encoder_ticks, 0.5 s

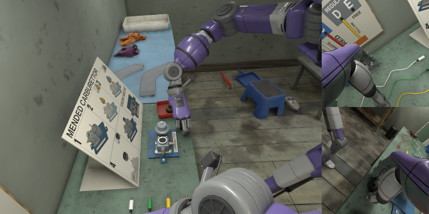R joints 98 58 -105 88 125 -53 -92, 429 -228 18, 0 0 -100, -18 98 0, 39, tips 15 20 124, 24 74 126, 7 74 125, -10 40 66. L joints 107 63 -86 114 55 -67 58, 537 237 200, 0 0 -100, -100 0 0, 96, tips 15 12 123, 21 -106 124, 4 -106 125, -13 -107 122. Torso joints 438. Camera 500 348 623, 2 -76 -65, -100 2 -6
3161,2708,856,3050,3467,1444,1005,39,15,20,124,24,74,126,7,74,125,-10,40,66,3271,2765,1072,3345,2676,1287,2704,96,15,12,123,21,-106,124,4,-106,125,-13,-107,122,438

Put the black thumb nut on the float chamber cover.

3157,2706,856,3047,3467,1447,1003,27,15,26,124,24,66,126,7,67,125,-10,40,66,3271,2765,1072,3345,2676,1287,2704,96,15,12,123,21,-106,124,4,-106,125,-13,-107,122,438
